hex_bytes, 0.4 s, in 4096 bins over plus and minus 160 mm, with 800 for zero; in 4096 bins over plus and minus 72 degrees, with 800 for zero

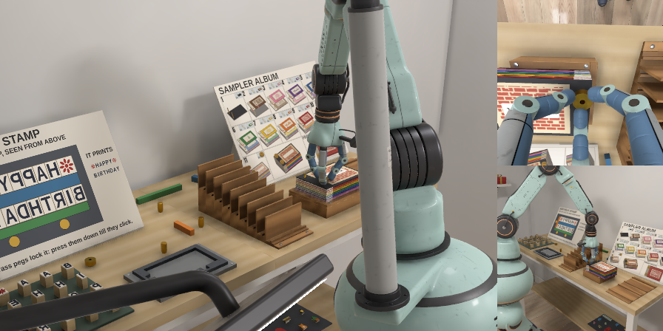R 194 723 1709, 0 100 0, -97 0 -26, 18, tips 0 -15 146, 17 9 146, -14 9 145. Base. Camera 821, 0 38 93, 100 -1 0

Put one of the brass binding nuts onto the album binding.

7FF8028027F7804D35F9C8008008008008008007F1803804800800800
